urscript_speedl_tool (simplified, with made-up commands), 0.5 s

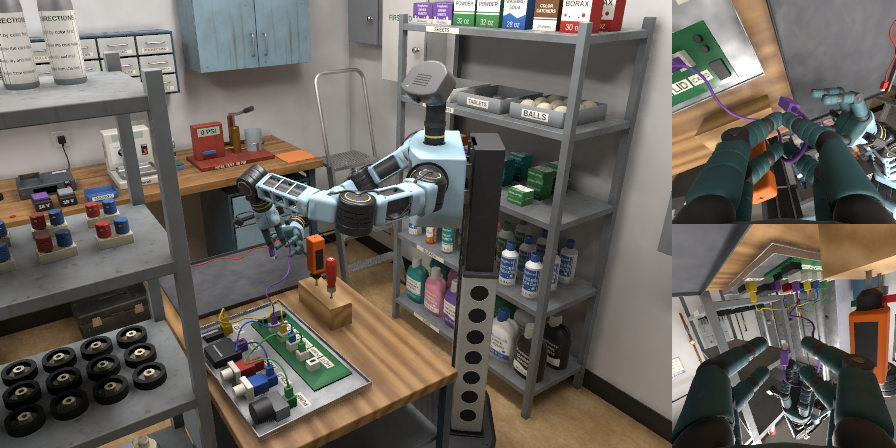R -183 737 1483, -23 10 -97, 95 -18 -24, 34, tips 18 -25 131, 19 25 131, -19 25 131, -19 -25 131. L -185 672 1408, 19 94 29, -25 -24 94, 0, tips 19 3 132, 19 -7 133, -19 -6 132, -19 5 132. Base. Camera 884, -1 40 91, 100 2 0

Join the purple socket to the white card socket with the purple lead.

right: speedl(in_tool([-0.003, -0.002, 0.031, -0.08, -0.12, -0.01]), a=5)
right: rq_move(211)
right: set_thumb([0.000, 0.007, -0.002])
right: set_index([0.000, -0.013, -0.002])
right: set_middle([0.000, -0.013, -0.002])
right: set_ring([0.000, 0.013, -0.002])
left: speedl(in_tool([0.000, 0.000, 0.000, 0.00, 0.00, 0.00]), a=5)
left: rq_move(255)
left: set_thumb([0.000, 0.000, 0.000])
left: set_index([0.000, 0.000, 0.000])
left: set_middle([0.000, 0.000, 0.000])
left: set_ring([0.000, 0.000, 0.000])
set_base([0.000, 0.000, 0.000])
